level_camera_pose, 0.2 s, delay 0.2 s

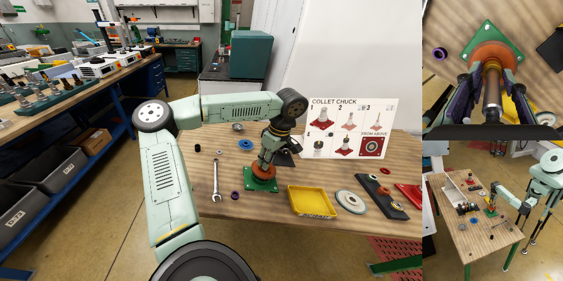R 218 426 362, 0 100 0, 81 0 58, 34. Base. Head -7 41. Camera 555, 0 66 75, 100 0 0
R554606340500600500581500558034 B500500500 E500500

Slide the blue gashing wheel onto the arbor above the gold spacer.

R554602340500600500581500558049
